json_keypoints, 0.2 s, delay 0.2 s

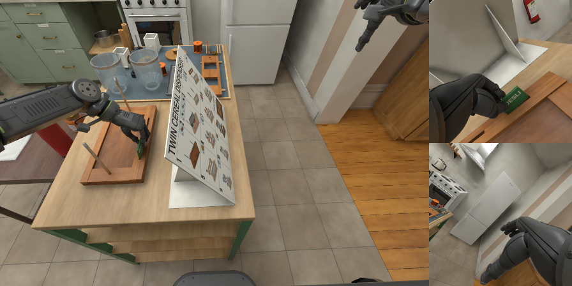R 571 -330 384, 49 -9 -87, 85 -15 50, 81, tips 13 -10 103, 18 89 104, 3 90 105, -11 90 102, -24 88 86. L 529 222 61, -7 -6 -100, 1 100 -6, 0, tips 13 -33 104, 20 -44 105, 5 -44 105, -8 -36 47, -18 -36 43. Base. Head -2 52. Camera 128 -3 561, 61 -2 -79, -4 -100 0
{"right": {"points": [511.7, -319.4, 488.2, 527.6, -322.3, 359.1, 613.5, -337.3, 409.2], "thumb": [12.5, -10.4, 103.3], "index": [17.8, 89.0, 104.3], "middle": [3.3, 89.6, 105.3], "ring": [-10.6, 89.9, 102.2], "little": [-23.7, 87.9, 85.8]}, "left": {"points": [537.5, 228.5, 180.7, 528.9, 231.7, 60.6, 528.7, 211.8, 61.7], "thumb": [13.1, -32.7, 104.2], "index": [20.2, -44.3, 104.9], "middle": [5.2, -43.9, 105.1], "ring": [-8.1, -35.7, 46.8], "little": [-18.4, -35.5, 42.5]}, "base": [0.0, 0.0, 0.000], "head": [-0.035, 0.911]}

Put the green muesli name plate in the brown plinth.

{"right": {"points": [511.9, -318.8, 488.2, 527.8, -321.9, 359.1, 613.8, -336.8, 409.3]}, "left": {"points": [525.8, 242.3, 170.9, 525.7, 235.6, 50.7, 525.4, 215.8, 53.5], "thumb": [17.3, -65.8, 85.2], "index": [15.8, -28.7, 96.6], "middle": [3.4, -26.5, 93.6], "ring": [-8.1, -35.4, 47.0], "little": [-18.2, -35.6, 42.5]}, "base": [0.1, 0.0, 0.000]}
